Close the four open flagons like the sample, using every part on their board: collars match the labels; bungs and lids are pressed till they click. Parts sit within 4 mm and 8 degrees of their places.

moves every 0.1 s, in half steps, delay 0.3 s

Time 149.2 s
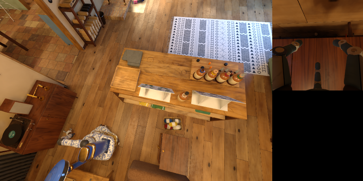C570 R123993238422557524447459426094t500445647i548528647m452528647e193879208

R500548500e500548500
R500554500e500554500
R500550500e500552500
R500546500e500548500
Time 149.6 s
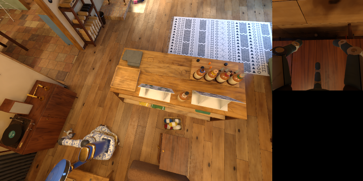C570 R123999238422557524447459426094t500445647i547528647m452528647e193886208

R500546500e500546500
R500540500e500540500
R500536500e500536500
R500532500e500534500
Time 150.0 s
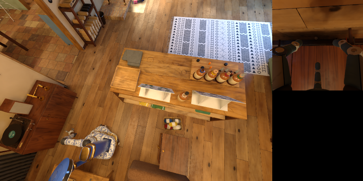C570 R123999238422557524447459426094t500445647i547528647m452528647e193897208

R500538500e500538500
R500536500e500536500
R500532500e500532500
R500524500e500526500
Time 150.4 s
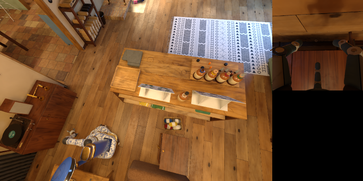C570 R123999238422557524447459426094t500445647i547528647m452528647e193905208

R500514500e502514499
hold
hold
hold
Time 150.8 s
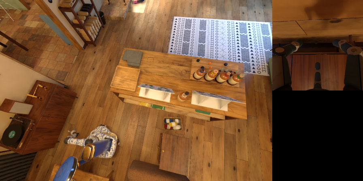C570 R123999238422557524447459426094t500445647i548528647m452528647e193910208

hold
R500500500
R500496500e500496500
R500488500e500488500
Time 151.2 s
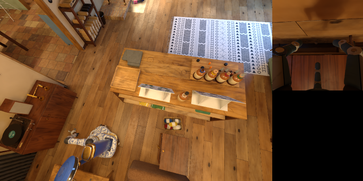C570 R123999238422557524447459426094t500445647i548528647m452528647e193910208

R500476500e500476500
R500466500e500466500
R500458500e500458500
R500450500e500450500
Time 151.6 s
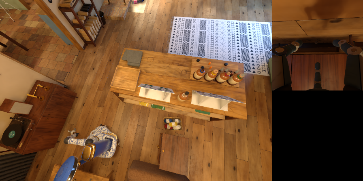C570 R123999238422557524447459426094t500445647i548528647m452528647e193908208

R500444500e500446500
R500450500e500450500
R500454500e500454500
R500456500e500456500
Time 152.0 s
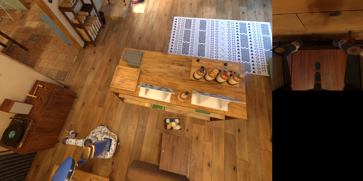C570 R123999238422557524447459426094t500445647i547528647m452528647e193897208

R500454500e500456500
R502460499e500460500
R500462500e500462500
R500462500e500462500
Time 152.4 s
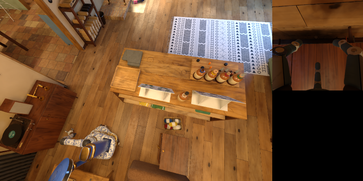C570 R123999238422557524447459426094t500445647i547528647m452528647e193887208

R500462500e500462500
R500460500e500460500
R500456500e500458500
R500458500e500460500
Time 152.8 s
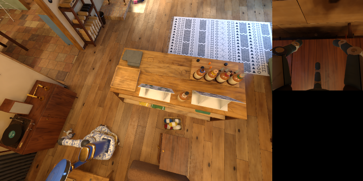C570 R123993238422557524447459426094t500445647i547528647m452528647e193879208

R500464500e500464500
R500464500e500464500
R500464500e499466498
R500462500e500462500
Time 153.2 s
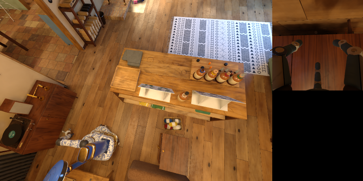C570 R123983238422557524447459426094t500445647i547528647m452528647e193871208

R500462500e500462500
R500462500e500462500
R500462500e500462500
R500466500e500466500
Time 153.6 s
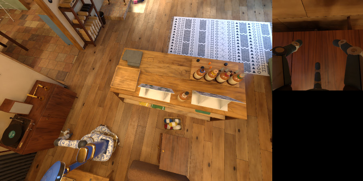C570 R123976238422557524447459426094t500445647i547528647m452528647e193863208

R500474500e498474501
R500486500
hold
hold
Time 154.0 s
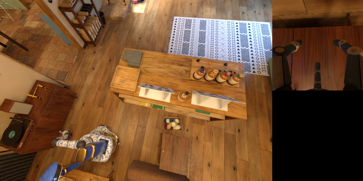C570 R123970238422557524447459426094t500445647i547528647m452528647e193856208

hold
hold
hold
R500494500
R496486501499502496500
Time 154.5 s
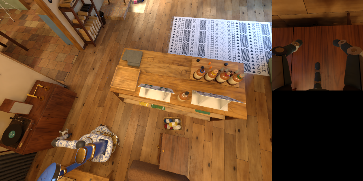C570 R123969238422557524447459426094t500445647i547528647m452528647e193856208

R493472505498502490500
R491456505497502486500
R491440505495504481500e513426512
R495424504493504477500e521410516
R501408502492502473500e531398514
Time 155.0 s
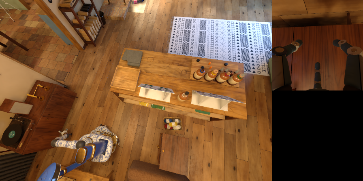C570 R122964239425562524444461427094t500445647i548528647m452528647e193849208

R515392499490502467500e545386511
R529376493489500466500
R547364489488498464500
R565358484488496462500
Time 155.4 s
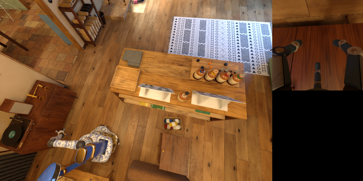C570 R122949240436574522437467430094t500445647i547528647m452528647e200828210

R581352478488494462500
R596352477488492462500e602398493
R610356474488492462500e605410488
R617364471488490464500e606426488
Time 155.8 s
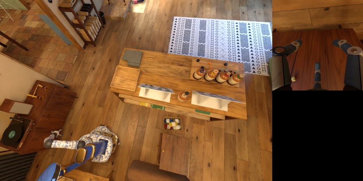C570 R134921237457589515431478431094t500445647i548528647m452528647e217802211

R620374472491490465500e604440486
R614390474492492469500
R607408477494492472500
R591424481495494476500
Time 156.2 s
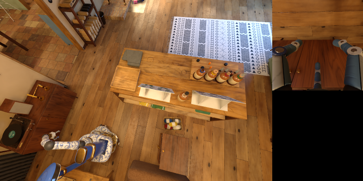C570 R157892230479598506431489428094t500445647i548528647m452528647e241786208

R572442486495496481500
R550462490497496486500
R526482495498498490500
R507494497
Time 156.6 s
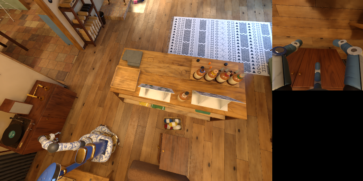C570 R179873225495600502434498425094t500445647i548528647m452528647e257779205

hold
hold
R500498500
R500492500e501492502
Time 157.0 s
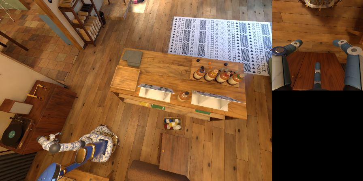C570 R184870224500600500435500424094t500445647i548528647m452528647e258779205

R500484500e501484502
R500478500e500476500
R500470500e500468500
R500462500e500460500
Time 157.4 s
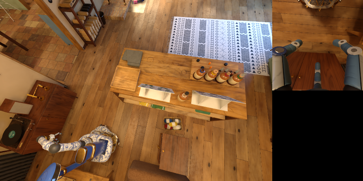C570 R184868224500600500435500424094t500445647i548528647m452528647e258778205

R501454502e502456499
R500448500e504456499
R500446500e504456500
R500452500e502456499
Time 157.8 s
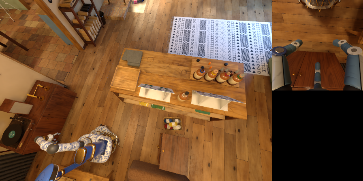C570 R184861224500600500435500424094t500445647i548528647m452528647e258770205

R500454500e502456499
R500460500e500458500
R500460500e500458500
R500458500e500458500
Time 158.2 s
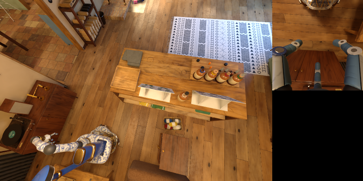C570 R184851224500600500435500424094t500445647i548528647m452528647e259761205

R500456500e500458500
R500460500e500458500
R500458500e500458500
R500458500e500458500
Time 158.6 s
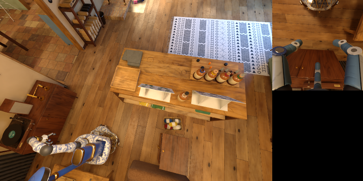C570 R184842224500600500435500424094t500445647i548528647m452528647e259752205

R501458502e500458500
R500458500e500458500
R500458500e500458500
R500458500e500458500
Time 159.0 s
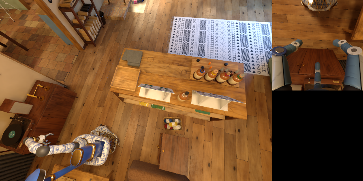C570 R184833224500600500435500424094t500445647i548528647m452528647e259743205

R500458500e500458500
R500458500e500458500
R500458500e500458500
R500458500e500458500
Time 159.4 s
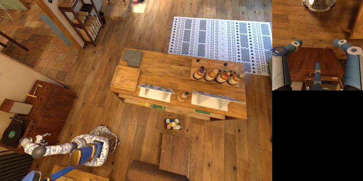C570 R184824224500600500435500424094t500445647i548528647m452528647e259734205

R500458500e502458499
R500458500e500458500
R500458500e500458500
R500460500e500458500
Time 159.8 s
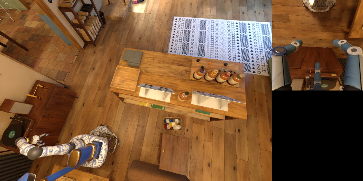C570 R184815224500600500435500424094t500445647i548528647m452528647e259725205

R500458500e500458500
R500458500e500458500
R500458500e500458500
R500462500e500458500
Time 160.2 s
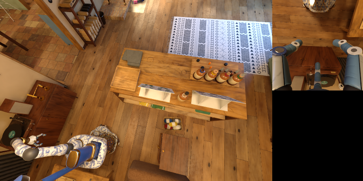C570 R184806224500600500435500424094t500445647i548528647m452528647e259716205

R500466500e498458501
R500474500e498464501
R501484502e500478500
hold
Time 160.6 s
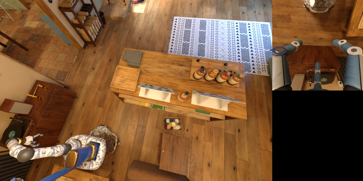C570 R184798224500600500435500424094t500445647i548528647m452528647e258707205

R500496500
hold
hold
hold
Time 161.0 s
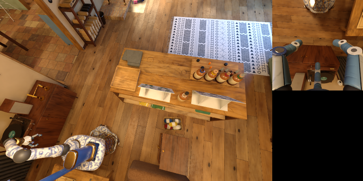C570 R184795224500600500435500424094t500445647i548528647m452528647e258705205

B500499501
B500495506
B501488514
B502480522
B502473530
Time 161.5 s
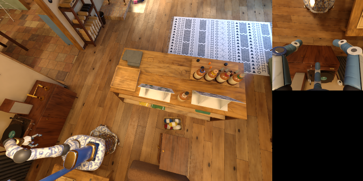C570 R184795224500600500435501424094t500445647i548528647m452528647e258705206

B503466538
B504460545
B505455551
B505451556
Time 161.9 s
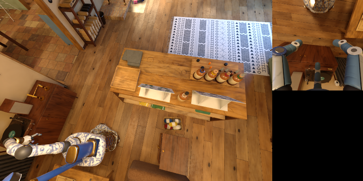C570 R183795226500600500442501419094t500445647i548528647m452528647e259705214

B506446561
B506442565
B507440568
B507439570
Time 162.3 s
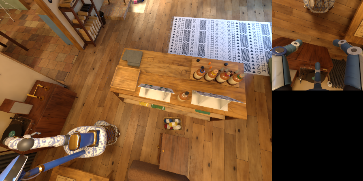C570 R181795229500600501456501410094t500445647i548528647m452528647e258705229

B508438570
B507438570
B507439569
B507440567
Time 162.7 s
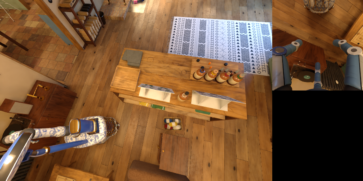C570 R178795231500600501475501403094t500445647i548528647m452528647e253705247

B507443564
B506447560
B505452555
B504457549
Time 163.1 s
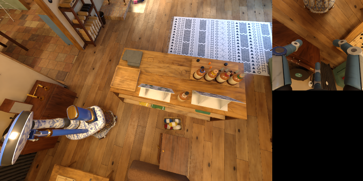C570 R174795234500600500494500400094t500445647i548528647m452528647e245705264

B503462543
B503468536
B502474528
B501482520
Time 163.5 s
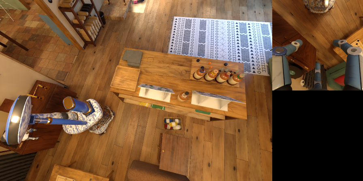C570 R171795235500600500509500400094t500445647i548528647m452528647e237705275

B501489512
hold
B498498502
B494497502
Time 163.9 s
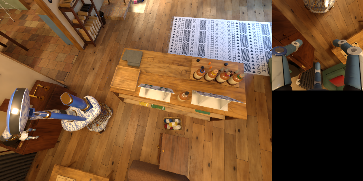C570 R170795236500600500515500401094t500445647i548528647m452528647e233705280

B491494504
B488492506
B484490507
B480487509
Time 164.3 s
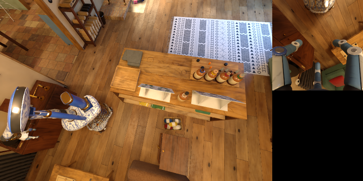C570 R171795237500600500516500401094t500445647i548528647m452528647e234705282

B477485510
B475482512
B472480513
B468478515
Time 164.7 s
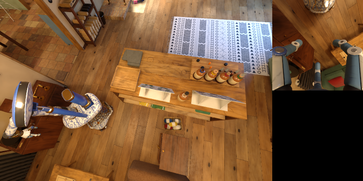C570 R176795244500600500519500402094t500445647i548528647m452528647e237705290

B466477516
B464475517
B461473518
B459471520
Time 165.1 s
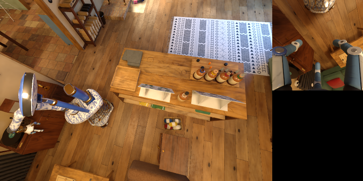C570 R182795256500600500523500403094t500445647i548528647m452528647e242705305

B457470521
B455469521
B454468521
B453466522
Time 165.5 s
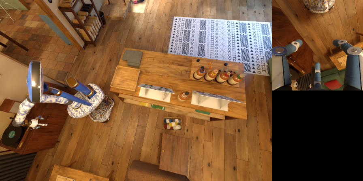C570 R191795271500600500528500404094t500445647i548528647m452528647e247705324

B452465523
B451465524
B450465524
B450465523
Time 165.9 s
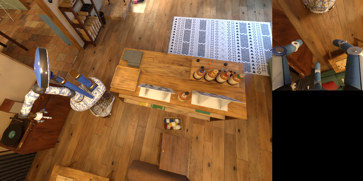C570 R199795290500600500534500406094t500445647i548528647m452528647e252705346

B450465523
B450465524
B451466524
B452466523
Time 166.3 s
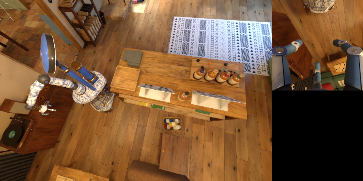C570 R207795311500600500541500409094t500445647i548528647m452528647e256705370

B453467522
B453467522
B455468521
B456469520
